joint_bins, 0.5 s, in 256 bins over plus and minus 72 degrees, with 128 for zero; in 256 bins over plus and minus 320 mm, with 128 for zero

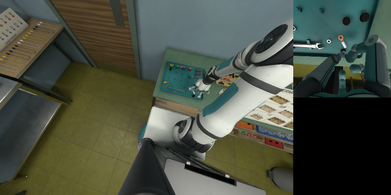R joints 15 26 128 1 27 125, 452 -100 70, 0 1 -100, -77 -64 0, 20, tips 0 0 146, 25 -9 108, 16 22 108, -16 22 108, -26 -9 108. Torso joints 698. Base. Camera -4 202 818, 35 10 -93, 28 -96 0

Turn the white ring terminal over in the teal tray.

129 139 125 126 119 129 33 128 128 128 128 128 128 128 128 128 128 128 128 128 128 128 128 128 128 128
